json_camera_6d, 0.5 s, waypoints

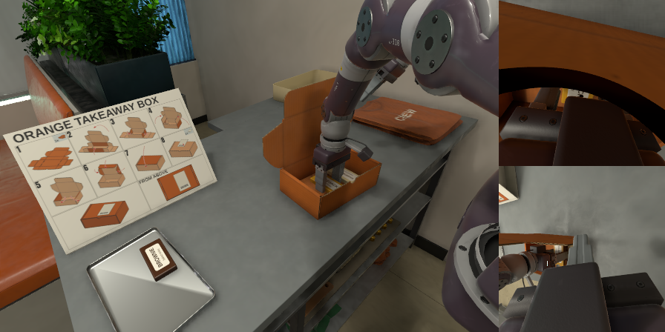R 339 -212 805, -55 63 55, 66 -8 75, 0. L 228 49 768, 7 83 56, 83 -36 43, 55. Base. Camera 498, -7 -83 -56
{"right": {"position": [0.339, -0.212, 0.805], "rotation": [-0.513, -0.775, 0.370, 0.661, -0.081, 0.746], "gripper": 0.000}, "left": {"position": [0.228, 0.049, 0.768], "rotation": [-0.554, -0.433, 0.711, 0.830, -0.357, 0.429], "gripper": 0.055}, "base": [0.000, 0.000, 0.000]}

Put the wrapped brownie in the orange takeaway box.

{"right": {"position": [0.339, -0.212, 0.805], "rotation": [-0.513, -0.775, 0.370, 0.661, -0.081, 0.746], "gripper": 0.000}, "left": {"position": [0.226, 0.044, 0.764], "rotation": [-0.554, -0.434, 0.710, 0.830, -0.358, 0.429], "gripper": 0.055}, "base": [0.000, 0.000, 0.000]}
